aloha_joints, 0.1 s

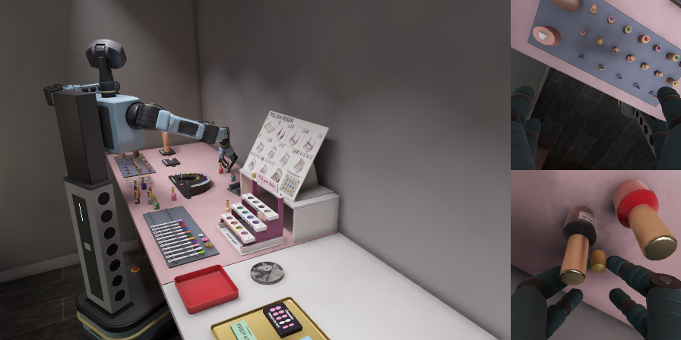R joints 66 28 -80 61 -112 56 101, 646 -174 795, 34 14 -93, -39 92 0, 14, tips 18 -13 132, 19 18 132, -19 22 131, -19 -21 131. L joints 44 101 -36 119 -79 94 -68, 357 422 1016, 0 0 -100, 0 -100 0, 112, tips 19 66 131, 19 -66 131, -19 -66 131, -19 66 131. Torso joints 682. Base. Camera -874 -1451 1458, 77 55 -33, 58 -82 -1
[0.768, 1.759, -0.625, 2.069, -1.378, 1.638, -1.188, 1.00, 0.019, 0.066, 0.131, 0.019, -0.066, 0.131, -0.019, -0.066, 0.131, -0.019, 0.066, 0.131, 1.154, 0.497, -1.403, 1.062, -1.951, 0.985, 1.769, 0.13, 0.018, -0.013, 0.132, 0.019, 0.018, 0.132, -0.019, 0.022, 0.131, -0.019, -0.021, 0.131, 0.682, 0.000, 0.000, 0.000]

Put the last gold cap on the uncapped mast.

[0.769, 1.762, -0.626, 2.070, -1.377, 1.636, -1.189, 1.00, 0.019, 0.066, 0.131, 0.019, -0.066, 0.131, -0.019, -0.066, 0.131, -0.019, 0.066, 0.131, 1.217, 0.591, -1.389, 1.274, -1.987, 1.100, 1.954, 0.10, 0.019, -0.012, 0.131, 0.019, 0.016, 0.132, -0.019, 0.021, 0.131, -0.019, -0.021, 0.131, 0.682, 0.000, 0.000, 0.000]
